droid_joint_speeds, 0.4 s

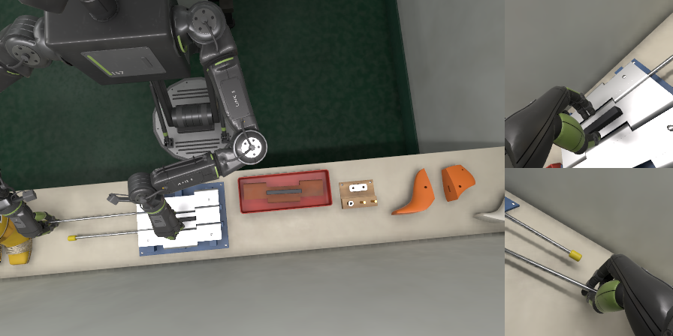R joints 26 66 -28 99 -115 55 -156, 503 -376 894, -1 18 -98, 100 1 0, 0, tips 8 45 121, 18 46 122, 7 44 66, -10 42 60, -22 40 55. L joints 74 17 -78 96 38 -96 69, 531 33 947, -2 16 -99, -100 -1 2, 29, tips 15 -25 125, 24 -69 125, 7 -69 125, -10 -41 65, -21 -39 59. Torso joints 431. Base. Camera 470 295 1861, -9 1 -100, 9 100 0

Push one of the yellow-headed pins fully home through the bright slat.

[0.00, 0.00, 0.00, 0.00, 0.00, 0.00, 0.00, 1.00, 0.000, 0.000, 0.000, 0.000, 0.000, 0.000, 0.000, 0.000, 0.000, 0.000, 0.000, 0.000, 0.000, 0.000, 0.000, 0.08, -0.26, -0.01, -0.04, -0.01, 0.20, -0.13, 0.70, 0.000, 0.000, 0.000, 0.000, 0.000, 0.000, 0.000, 0.000, 0.000, 0.000, 0.003, 0.003, 0.000, 0.000, 0.000, 0.000, 0.000, 0.000, 0.000]
